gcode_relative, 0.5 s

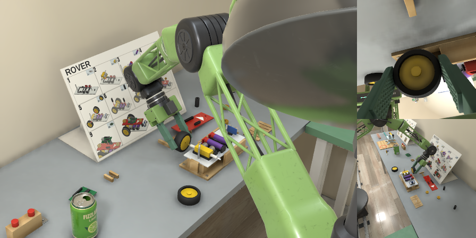R 894 23 852, -57 -36 -74, 53 -85 0, 63. Base. Camera -384 533 1794, 79 -31 -53, -34 -94 4

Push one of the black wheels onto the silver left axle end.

G91 G1 X-2.4 Y-2.8 Z-0.3 A0.0 B-0.5 C0.0 S53.3
